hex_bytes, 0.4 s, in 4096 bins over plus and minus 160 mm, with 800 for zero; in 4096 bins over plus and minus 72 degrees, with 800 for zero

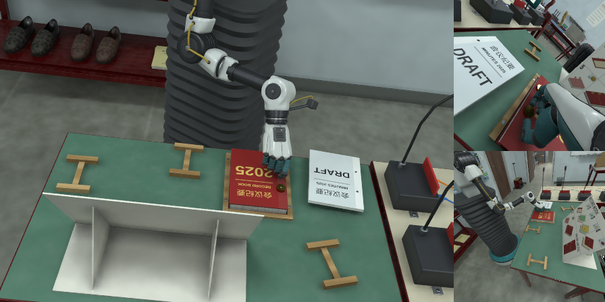R 248 968 1034, 0 100 1, 12 1 -99, 16, tips 17 25 106, 17 69 107, 6 44 74, -10 40 64, -21 39 58. Base. Camera 991, 7 66 75, 99 -11 0

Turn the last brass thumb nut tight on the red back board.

81581C7F48007FB361D4080080080080080080080080080080080080F800800800800800800
